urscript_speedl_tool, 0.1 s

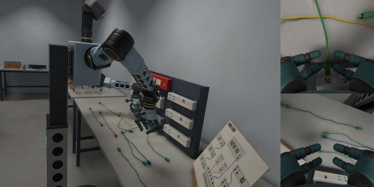R 73 416 937, 1 100 2, -68 -1 73, 24, tips 19 -20 109, 19 20 109, -19 20 109, -19 -20 109. L 8 529 1567, 4 100 2, -42 0 91, 26, tips 19 21 109, 19 -21 109, -19 -21 109, -19 21 109. Base. Camera 589, 2 22 97, 100 -9 0

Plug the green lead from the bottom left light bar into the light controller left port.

speedl(in_tool([0.000, 0.000, 0.000, 0.00, 0.00, 0.00]), a=5) # right
rq_move(199) # right
set_thumb([0.000, 0.000, 0.000]) # right
set_index([0.000, 0.000, 0.000]) # right
set_middle([0.000, 0.000, 0.000]) # right
set_ring([0.000, 0.000, 0.000]) # right
speedl(in_tool([0.088, -0.057, -0.077, 0.01, 0.00, 0.22]), a=5) # left
rq_move(199) # left
set_thumb([0.000, 0.000, 0.000]) # left
set_index([0.000, 0.000, 0.000]) # left
set_middle([0.000, 0.000, 0.000]) # left
set_ring([0.000, 0.000, 0.000]) # left
set_base([0.000, 0.000, 0.00])
